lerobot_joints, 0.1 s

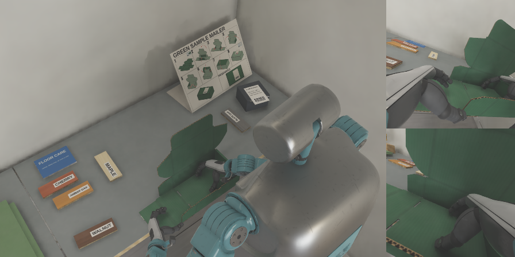R joints 8 14 -45 106 -7 -56 62, 395 -2 840, 7 41 -91, 100 -4 6, 71, tips 15 3 125, 21 90 126, 4 89 125. L joints -16 53 -28 102 -1 14 107, 336 207 862, 15 -89 -43, -99 -17 0, 72, tips 15 -3 124, 21 -91 125, 4 -90 126. Torso joints 387. Base. Camera -261 593 2181, 51 -41 -75, -62 -79 1
{"right_j1.pos": 7.5, "right_j2.pos": 13.6, "right_j3.pos": -44.9, "right_j4.pos": 106.1, "right_j5.pos": -7.1, "right_j6.pos": -56.3, "right_j7.pos": 61.9, "right_grip.pos": 74, "right_thumb_x.pos": 15.3, "right_thumb_y.pos": 3.3, "right_thumb_z.pos": 124.7, "right_index_x.pos": 21.4, "right_index_y.pos": 90.2, "right_index_z.pos": 125.6, "right_middle_x.pos": 4.0, "right_middle_y.pos": 89.3, "right_middle_z.pos": 125.1, "left_j1.pos": -16.1, "left_j2.pos": 52.7, "left_j3.pos": -28.1, "left_j4.pos": 102.0, "left_j5.pos": -1.3, "left_j6.pos": 14.1, "left_j7.pos": 107.0, "left_grip.pos": 75, "left_thumb_x.pos": 15.2, "left_thumb_y.pos": -3.4, "left_thumb_z.pos": 124.3, "left_index_x.pos": 21.4, "left_index_y.pos": -90.5, "left_index_z.pos": 125.1, "left_middle_x.pos": 4.2, "left_middle_y.pos": -90.4, "left_middle_z.pos": 125.8, "t1.pos": 387.1, "forward.pos": 0.0, "left.pos": 0.0, "turn_left.pos": 0.0}

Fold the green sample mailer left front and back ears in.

{"right_j1.pos": 6.9, "right_j2.pos": 13.2, "right_j3.pos": -45.0, "right_j4.pos": 103.9, "right_j5.pos": -8.6, "right_j6.pos": -54.4, "right_j7.pos": 62.6, "right_grip.pos": 76, "right_thumb_x.pos": 13.5, "right_thumb_y.pos": 4.0, "right_thumb_z.pos": 124.7, "right_index_x.pos": 21.4, "right_index_y.pos": 89.5, "right_index_z.pos": 125.5, "right_middle_x.pos": 2.6, "right_middle_y.pos": 93.6, "right_middle_z.pos": 125.7, "left_j1.pos": -14.3, "left_j2.pos": 50.7, "left_j3.pos": -30.0, "left_j4.pos": 103.6, "left_j5.pos": -1.8, "left_j6.pos": 10.7, "left_j7.pos": 106.3, "left_grip.pos": 75, "left_thumb_x.pos": 15.2, "left_thumb_y.pos": -2.9, "left_thumb_z.pos": 124.3, "left_index_x.pos": 21.8, "left_index_y.pos": -89.7, "left_index_z.pos": 125.4, "left_middle_x.pos": 4.2, "left_middle_y.pos": -90.2, "left_middle_z.pos": 125.8, "t1.pos": 386.4, "forward.pos": 0.1, "left.pos": 0.0, "turn_left.pos": 0.0}
